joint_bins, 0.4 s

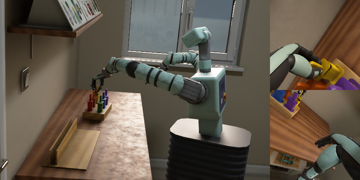R joints 71 89 -42 144 103 -100 106, 405 -231 165, 0 0 -100, 100 0 0, 81, tips 13 -10 103, 18 89 104, 3 90 105. L joints 111 22 -95 53 96 -76 90, 686 3 127, 3 3 -100, -99 -14 -4, 4, tips 12 -30 104, 20 -47 105, 4 -47 105. Torso joints 209. Base. Camera -235 1847 691, 33 -91 -26, -93 -36 8

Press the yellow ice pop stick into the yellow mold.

128 129 128 129 128 128 129 255 128 128 128 128 128 128 128 128 128 124 127 127 129 123 132 131 0 128 128 128 128 128 128 129 129 127 128 128 128 128
